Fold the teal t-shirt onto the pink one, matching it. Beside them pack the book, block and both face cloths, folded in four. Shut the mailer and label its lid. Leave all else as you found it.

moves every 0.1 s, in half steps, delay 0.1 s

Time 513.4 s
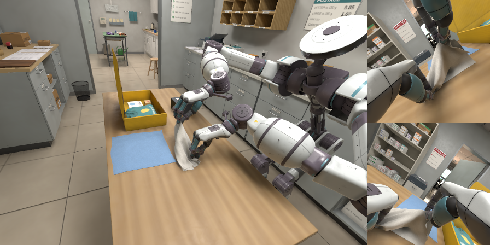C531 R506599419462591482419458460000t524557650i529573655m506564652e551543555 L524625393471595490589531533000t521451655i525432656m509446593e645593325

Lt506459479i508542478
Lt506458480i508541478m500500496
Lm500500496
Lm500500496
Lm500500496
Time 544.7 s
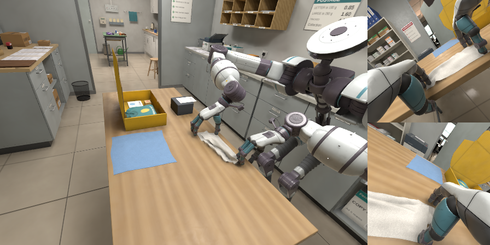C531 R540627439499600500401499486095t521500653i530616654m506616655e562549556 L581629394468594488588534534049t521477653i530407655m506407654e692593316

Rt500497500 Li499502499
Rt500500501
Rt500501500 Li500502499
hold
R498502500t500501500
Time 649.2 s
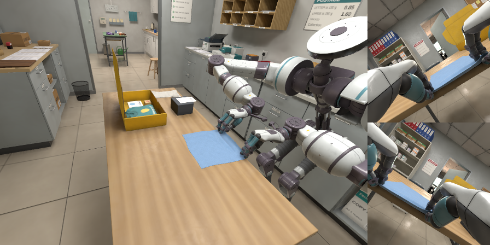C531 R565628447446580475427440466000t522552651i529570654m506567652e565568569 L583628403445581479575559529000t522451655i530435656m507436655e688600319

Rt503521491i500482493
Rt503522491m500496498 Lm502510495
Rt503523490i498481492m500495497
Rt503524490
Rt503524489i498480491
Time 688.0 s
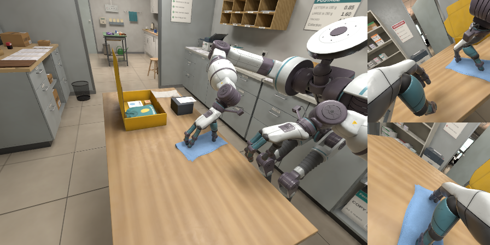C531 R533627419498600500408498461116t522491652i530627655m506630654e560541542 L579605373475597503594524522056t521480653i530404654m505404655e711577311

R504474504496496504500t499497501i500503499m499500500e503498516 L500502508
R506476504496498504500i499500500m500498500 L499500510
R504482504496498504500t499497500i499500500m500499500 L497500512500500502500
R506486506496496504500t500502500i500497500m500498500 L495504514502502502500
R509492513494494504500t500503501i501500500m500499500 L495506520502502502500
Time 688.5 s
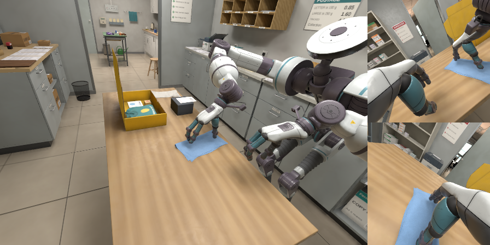C531 R534622420495600496409494459117t522490653i529627654m506628654e561540546 L579605375473596504594525522056t521480653i530404654m505404655e711577311

R513494523492492504500t500511502i500496501m500497500 L495504526502502502500
R518494533490492503500t500502500i500498500m500498500 L492506536502502502500
R522494541490492501500t500502499i500496500m500495500 L489510543502502502500e472508502
R525496546490490501500t499500499i500497499m500495500 L487512551504502502500e462510506
R527496550490490503500t499503499i500497499m500495500 L487514555504502502500e457516508
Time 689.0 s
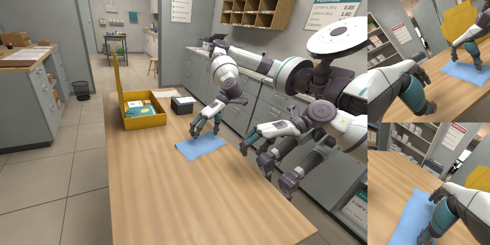C531 R538619426492599488413487453106t522496654i530622655m506624654e564541559 L576607383471596506594527521056t521480653i530404654m505404655e705580312

R527498552490492503500t500504500i500496500m500495500 L487516559502502502500e451520509
R527498550490492501500t500504500i500494500m500495500 L485516559502502502500e449520511
R529500546490490501500t500505500i500494500m500495500 L485516559502504502500
R528500540490490503500t500505500i500495500m500495500 L485518557502504502500
R524500531490492503500t500505500i500494500m500495500 L487518551
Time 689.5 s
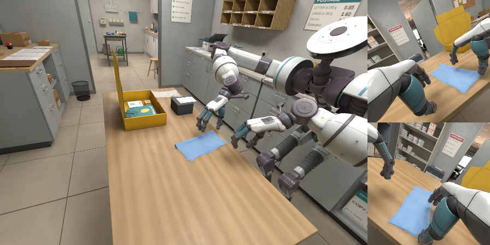C531 R545618438490597479417480448094t521501653i530615655m506616654e570546579 L573610398470595509594528520056t521480653i530404654m505404655e692585315

R521500523492492502500t500505500i500494500m500495500 L489516547502502502500
R517502515494496502500t500504500i500495500m500495500 L487516545e461516514
R518504509t500504500i500496500m500495500 L487516543500500502500i500499500m500499500e459514514
R516508507498500502500t500505500i500496500m500498500 L487516543500500504500
R516510507t500499500i500499500 L489518545500500504500
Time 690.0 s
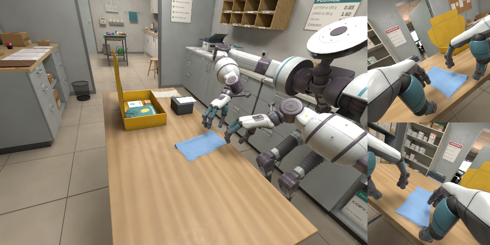C531 R551618444489595471421473445078t521508653i530606654m506608654e575550589 L570615411468594511594529518056t521480653i530404654m505404655e680590319

R514510505498500502500t500501500i500499500m500497500 L489518543
R514510505t500506500i500496500m500498500 L488518541500500504500
R512512505498500502500t500499500i500499500m499500500e502520506 L490520535e469518518
R510514503498500504500t500501500i500499500m500498500 L492518530500500504500
R508514502t500502500i500498500m500499500 L495518522498500504500
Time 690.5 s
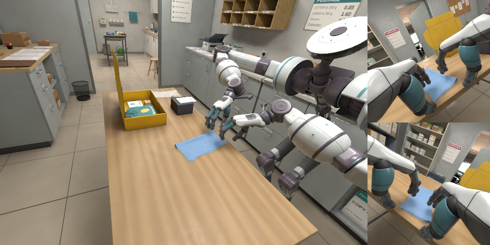C531 R555621446487594469422471445069t521513653i529602654m506605654e576554591 L566620424465593511593532519057t521480653i530404654m505403655e670597325

R504514500t500499500i500499500 L497518512m500501500
R502516500500500502500t500502500i500499500m500497500 L500518506
R502516500t500506500i500496500 L500520502t500499500
R502518500t500500499i501500500m500499500 L500520502t500496500i500502500m501501500
R500520500t500501500i500499500m500498500 L500520500t500498500m500502500
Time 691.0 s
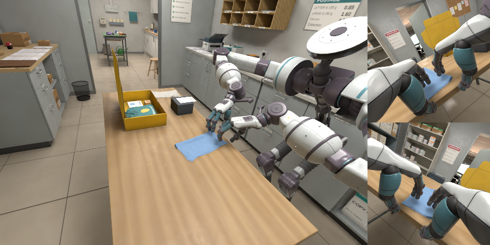C531 R556625446485594469422469445065t521515653i529600654m506602654e576557591 L565625427464593510592534518056t521480653i530404654m505404655e668601327

R500522500t500502500i500498500m500499500 L500520500t500496500i500503500
R500518500t500501500i500499500 L500518500t500501500i500501500m500501500
R500510500t500502500i500499500m500499500 Lt500501500
Ri500501500m500498500
Rt500501500 L500504500
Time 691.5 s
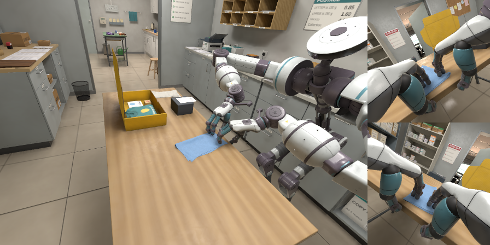C531 R556629446485594469422469445062t521517653i530598654m506600654e575559590 L566629427463593510592534518052t521478653i530406654m506406654e669604327

R500500500500500498500m500498500
hold
hold
hold
R502502500498500502500t500502500i500498500m500497500 L502504500500500502500t500498500i500502500m500502500e504496498
R504504500496500506500t500504500i500497500m500498500 L502504502500500506500t500494500i500503500
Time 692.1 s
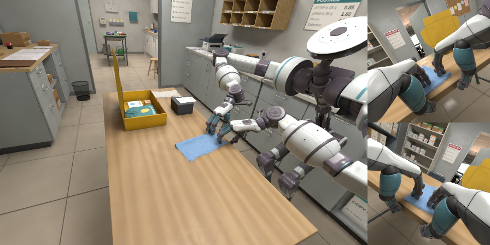C531 R556629446485594469422469445061t521518653i530599654m506599655e575559590 L566629427463592510592535518053t521478653i530406654m506405654e669604327

R506504502496500508500t501516498i500489499m500495499 L504504502500500506500t500499500i500501500
R508502502496500506500t500501500i500498500m500498500 L506504502500500506500i500503500m500504500
R508502500496500506500t500500501i500498500m500495500 L506504504500500506500t500501500i500503500m500505500
R506502500496500506500t499495501i500498501m500496501 L504504504498500506500t501493499i500504499m500502499
R506502502496500506500i500496500m500495500e502504506 L504504502498500506500t501480496i500510498m500505498
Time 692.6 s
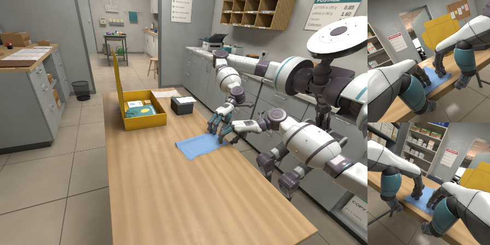C531 R558629446480591465424463447049t522524653i530593654m506595654e576562592 L567629428458590509590540518047t521477653i530410654m506408655e671605327

R506504504494500508500i500495500m500495500e504504508 L506504502500500508500t500499500i500501500m500503500
R508504502493500510500m500494500 L506502502499500510500i500501501m500500501
R508504502493500510500i500496500m500494500e504514506 L504504502497500512500t500498500m500501500
R508506502491500512500i500496500m500494500e502510506 L506506504497500512500t500494500i500502500m500501500
R508504502491500512500t501510499i500495499m500496499e502510504 L506502504497500512500t500493499i500502499m500503499
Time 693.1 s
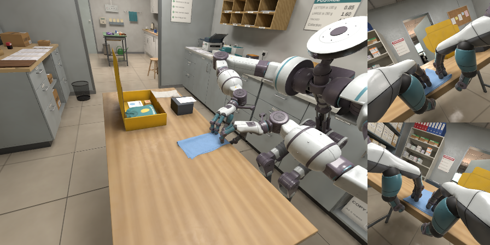C531 R559630447473588460427454449045t521522653i530586655m506589655e577565593 L568630428450586508586548517039t522471653i530415654m506409654e674609327

R510504503491500512500t502523496i500488497m500493497e500508502 L506502502497500512500t500501500i500502500m500502500
R510504503491500512500t502523495i500488497m500492497e500508502 L506500502497500514500t500500501i500502501m500505501
R508502500491500512500t501517496i500489497m500492498e498506500 L508502502497500514500t500499501i500502501m500508501
R508502502491500512500t498489503i500506502m500501501e498506496 L508502504497500512500i500504500m500510500
R508502502491500512500t498486504i500505503m500500502e498508498 L506502504497500510500t500496500i500505500m500506500
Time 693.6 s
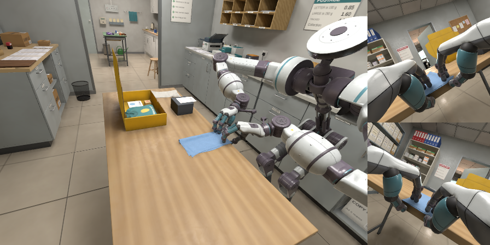C531 R561630447463580453433442453011t523545649i530572651m506580652e577567593 L569630429440580506580559516030t522467653i530418655m506415655e677613328

R508504502491500512500i500503503m500498502e498510498 L506502504497500510500t500496500i500505500m500507499
R508502502493500512500i500498501e496504496 L506504504499500510500t500496500m500501499
R508502502493500510500i500496500m500495500e496504494 L506504504500500508500t500496500i500504500
R506500500493500510500t500504500i500498500m500497500e496506496 L506502502498500508500t499496500
R504500502493500510500t501513498i500494498m500497499e496504492 L504500502498500508500t500489497i500508498m500506499
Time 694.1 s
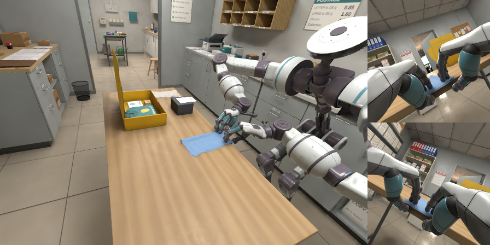C531 R563630448455572447440432458025t521531653i530575655m506577655e576568592 L571630430433574504574566515018t522461653i530424655m506420655e680617329

R500496500t500503500i500501500m500499500e495492490 L500496500500500506500t502478492i500515494m500511497
R498494500t500502500i500505500m500503500e494480492 L498494498500500504500t502479492i500514494
R496492498502500498500 L498494498500500504500t501490497i500506498m500503499
R496494498502500496500i500500501m500499500 L496494498t499508502i500495502m500496502
R498496500502500494500t500503500i500498500 L496496498500500498500t499510503i500492503
